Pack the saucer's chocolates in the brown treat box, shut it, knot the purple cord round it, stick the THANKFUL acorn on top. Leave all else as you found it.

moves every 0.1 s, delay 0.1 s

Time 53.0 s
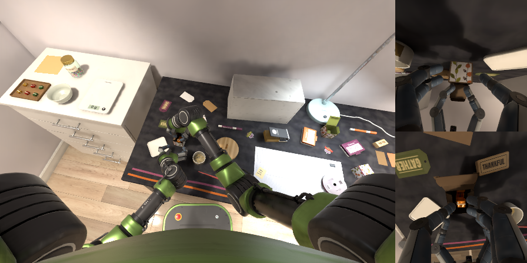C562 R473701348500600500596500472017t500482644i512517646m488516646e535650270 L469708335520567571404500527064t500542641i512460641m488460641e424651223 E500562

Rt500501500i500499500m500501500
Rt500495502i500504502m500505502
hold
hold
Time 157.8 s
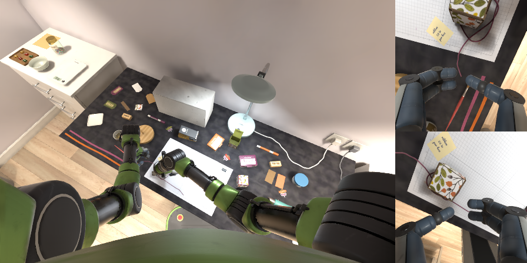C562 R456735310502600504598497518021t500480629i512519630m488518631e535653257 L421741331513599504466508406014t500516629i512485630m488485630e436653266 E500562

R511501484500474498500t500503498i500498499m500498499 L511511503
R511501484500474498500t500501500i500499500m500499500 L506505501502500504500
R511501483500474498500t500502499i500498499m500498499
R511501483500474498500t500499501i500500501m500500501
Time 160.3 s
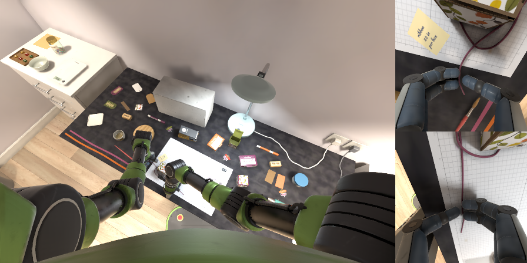C562 R465754295504600507551492585001t500491628i512509631m488509631e530651261 L425754332503600508463508408002t500510628i512490630m488490630e438652271 E500562

R500501496t500503501i500495500m500495500 L499501496t500497501i500505500m500505500
R500501496t500503501i500495500m500495500 L499501496t500497502i500505500m500505500
R500501496t500503501 L499501496t500497502i500505500m500505500
R499501495t500504501 L499501495t500497502i500505500
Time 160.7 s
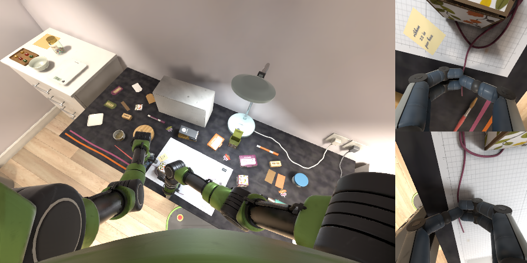C562 R465754293504600507552492585000t500495628i512504631m488504631e530651260 L424754331503600508463508408000t500505628i512495631m488495631e438652270 E500562

R499502495t500501499i500497498m500497498 L499501495t500499500i500502499m500502499
Rt500504497i500494497m500494497 Lt500495497i500506497m500506497
Rt500507495i500491495m500491495 L500502496t500492494i500509494m500509494
Rt500509495i500491495m500491495
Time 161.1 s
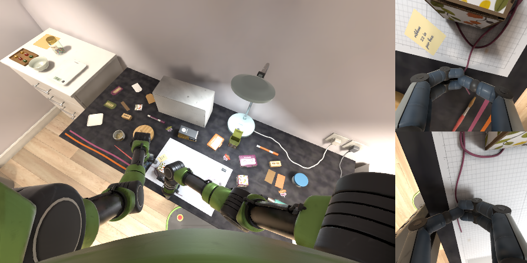C562 R464754293504600507552492585000t500496628i512503631m488503631e530651260 L424754330503600508463509408000t500503629i512496631m488496631e438652268 E500562

Rt500508495
hold
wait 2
R499495499503509503500 L500494497
R497490501505517507500 L500489496
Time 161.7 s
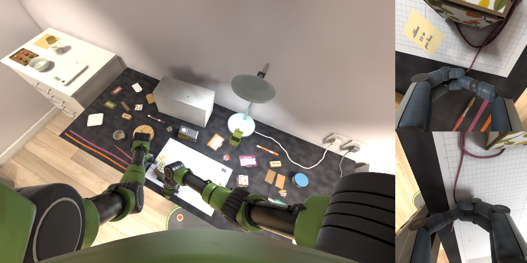C562 R464754292504600507552492585000t500497628i512502631m488502631e530652260 L424754330503600508463509408000t500503628i512497631m488497631e438652268 E500562

R493489505506520509500 L498487493499497496500t500492495
R490492508505517509500 L497489489497494493500
R488496511504514509500 L495493485495491490500
R487498513504512508500 L493495483493489488500
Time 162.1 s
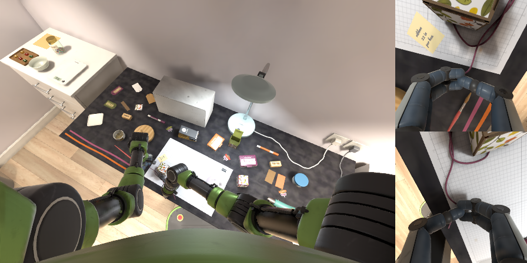C562 R462751294498599512567492574000t500497628i512502631m488502631e536653255 L423751328507600507466509406000t500503628i512497631m488498631e437653265 E500562

R486499513503511508500 L492497482493488487500
R487499512503510507500 L493497482493489488500
R491499508502507506500 L496498486494492491500
R496499504
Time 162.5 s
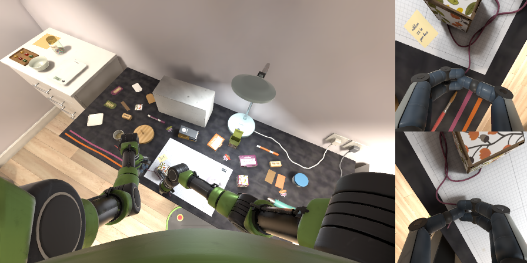C562 R457751298492598516577496564000t500497628i512502631m488502631e536653255 L421750322520598501479505402000t500503628i512497631m488498631e435653266 E500562

hold
hold
R501500500501500500500
hold
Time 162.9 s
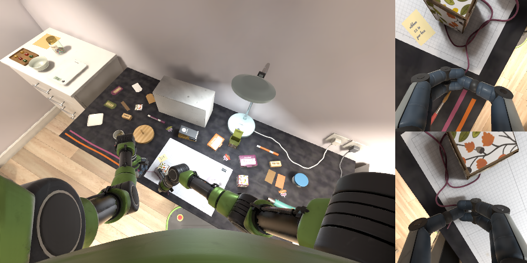C562 R456751300489598517579498561000t500497628i512502631m488502631e536653255 L421749321524597498483503402000t500503628i512497631m488498631e434652267 E500562

hold
hold
R504494495500496500500 L501495496503512499500
R507489492501492499500 L502491492505522498500
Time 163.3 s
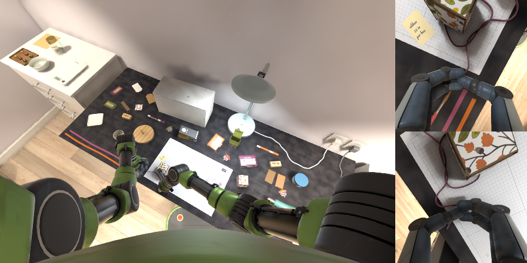C562 R456751300489598518579497561000t500497628i512502631m488502631e536653255 L421749320524597498483503402000t500503628i512497631m488498631e434652267 E500562

R510484490501489498500 L503487489507530498500
R512482490501489498500 L504485489507530498500
R511478494501490498500 L506482492506525499500
R511477497500493499500 L507478495505518499500
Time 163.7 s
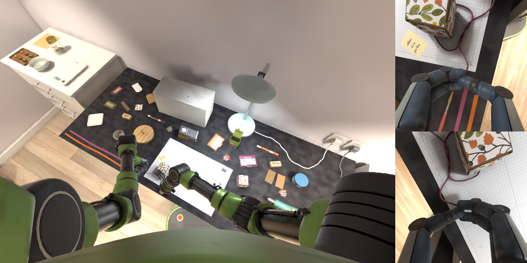C562 R458747297489598518572495569000t500497628i512502631m488502631e540654252 L421746318526597498456510411000t500503628i512497631m488498631e437654260 E500562

R509475502 L509476500504510499500
R510475506 L510475504
R509475511 L512476509
R510478514 L512478513501500500500
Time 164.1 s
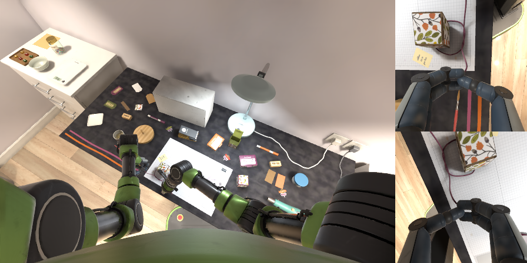C562 R461739298489598517568495573000t500497628i512502631m488502631e544655250 L424739318527596498443514419000t500503628i512497631m488498631e439655253 E500562

R511480516 L512480516
R510483517 L512482516501500500500
R508488512 L509487512501500500500
hold
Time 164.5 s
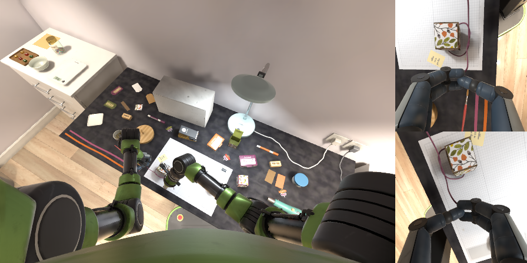C562 R465732303489598517568495573000t500497628i512502631m488502631e545655250 L428732323526596499443515419000t500503628i512497631m488498631e439655255 E500562

R502497502
hold
hold
hold
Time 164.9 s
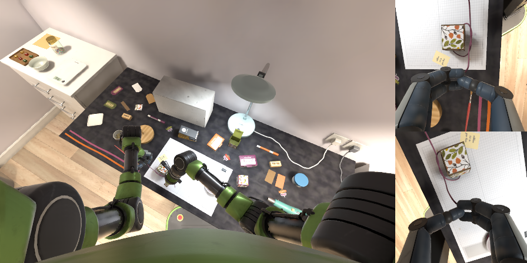C562 R466730304489598517568495573000t500497628i512502631m488502631e545655250 L429730324526596500443515420000t500503628i512497631m488498631e439655255 E500562

R503497506501500500500 L504496505504499500500
R506494512501499500500 L508493510508498501500
R509493517 L511493515
R511495518 L512496516504499500500
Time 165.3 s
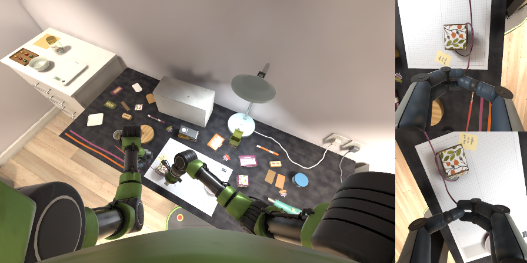C562 R466730306489598518568494573000t500497628i512502631m488502631e545655250 L430729326526596503443518420000t500503628i512497631m488498631e439655255 E500562

R511500517 L511500517
R511503515 L509503516500500499500
R510507510 L505507514497500499500
R509509505 L501509510494501499500
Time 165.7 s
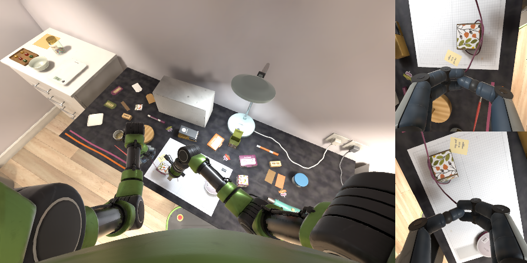C562 R470729312489598518567494574000t500497628i512502631m488502631e544655252 L433729332526596507444521420000t500503628i512497631m488498631e439654258 E500562

R508512498 L496511506492501499500
R507513495 L494512502492501500500
R505509495 L495509500
R503505496 L497505499497501500500
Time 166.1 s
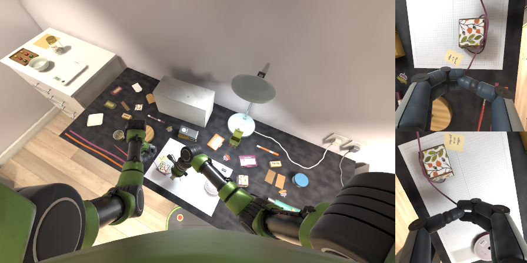C562 R472733313489598518567494574000t500497628i512502631m488502631e544655252 L433733334527596499443515419000t500503628i512497631m488498631e438653266 E500562

hold
hold
L501499499
hold
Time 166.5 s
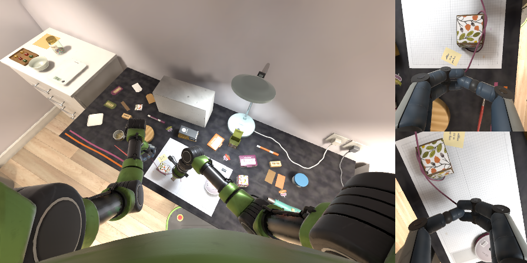C562 R473734312489598518567494574000t500497628i512502631m488502631e545655251 L432734334527596496443513419000t500503628i512497631m488498631e438652269 E500562

hold
R495491500502498501500 L504491494505501498500
R489482500504497503500 L507482489509502496500
R486475500506496505500 L509475485511503495500
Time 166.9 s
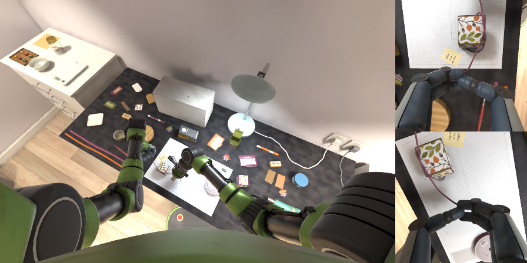C562 R473734312489598518567494574000t500497628i512502631m488502631e545655251 L432734334528596497443514419000t500503628i512497631m488498631e438652268 E500562

R486475500506495505500 L510474486510503495500
R490481504505496504500 L510480492509502496500
R495487509 L511487500508501497500
R500494514 L510494508506501498500
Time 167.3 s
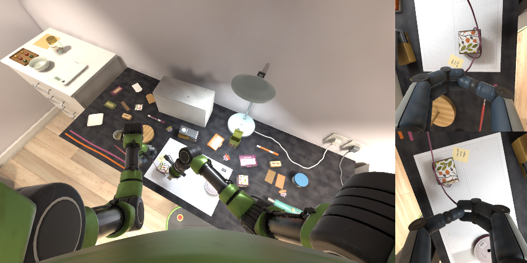C562 R468726313483596524563492577000t500497628i512502631m488502631e546655250 L435726330533594507441526423000t500503628i512497631m488498631e439655256 E500562

R503498516 L510499512
R506503516 L509503514501500499500
R506505514 L509505513
R507508512 L508508512499500499500
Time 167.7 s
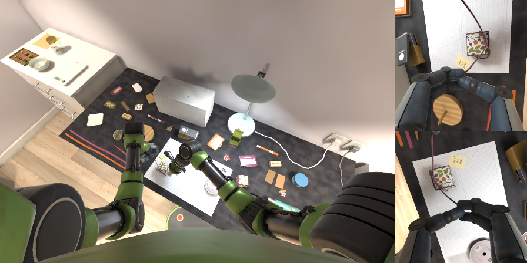C562 R468725318482595524563492577000t500497628i512502631m488502631e544655252 L438725334535593511441531425000t500503628i512497631m488498631e440655255 E500562

R507510509 L507509510
R505508506 L505508506
R503504503
L501501500
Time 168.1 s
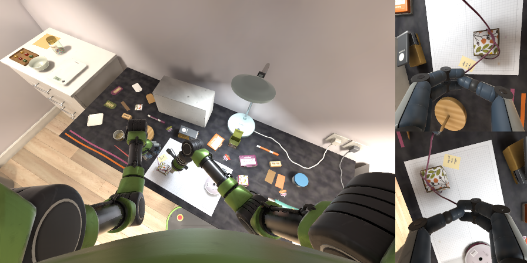C562 R470728321482595524563492577000t500497628i512502631m488502631e543654254 L441728337536593510442531425000t500503628i512497631m488498631e439654260 E500562

hold
hold
hold
R496500494500499501500 L495499495499498502500
R492499489 L489499492498496504500
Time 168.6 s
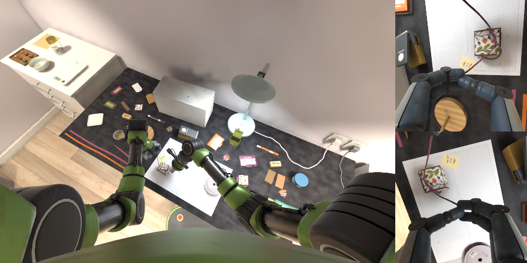C562 R471728322482595524563492577000t500497628i512502631m488502631e543654255 L441728338536593511442531425000t500503628i512497631m488498631e439654261 E500562

R489499484 L484499488497494505500
R488499484 L483499487497493506500
R489500485 L482500488498493506500
R490502487 L483501491499494505500
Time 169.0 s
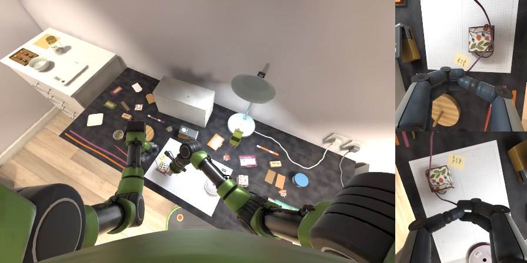C562 R467728318481595524562493578000t500497628i512502631m488502631e543654253 L436728335531595510445526421000t500503628i512497631m488498631e439654259 E500562

R492503491 L485502495499496504500
R495504495 L487503499498498503500
R498503500 L491503504
R501503504 L496503507498500500500
